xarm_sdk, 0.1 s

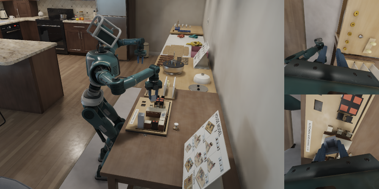R 410 -325 157, 0 0 -100, 97 24 0, 36. L 350 361 187, -1 1 -100, 95 -32 -1, 30. Base. Camera 252 -1637 855, 5 89 -46, 100 -5 1
right.set_servo_cartesian([409.8, -324.7, 157.3, 179.8, 0.0, 103.9])
right.set_gripper_position(275)
left.set_servo_cartesian([349.9, 361.3, 187.5, -179.4, -0.7, 71.2])
left.set_gripper_position(231)
base.move(0.0, 0.0, 0.0)

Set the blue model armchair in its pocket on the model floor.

right.set_servo_cartesian([388.6, -282.0, 157.3, 179.8, 0.0, 125.9])
right.set_gripper_position(230)
left.set_servo_cartesian([349.9, 361.1, 188.0, -179.5, -0.6, 71.2])
base.move(-0.1, -0.2, 0.0)
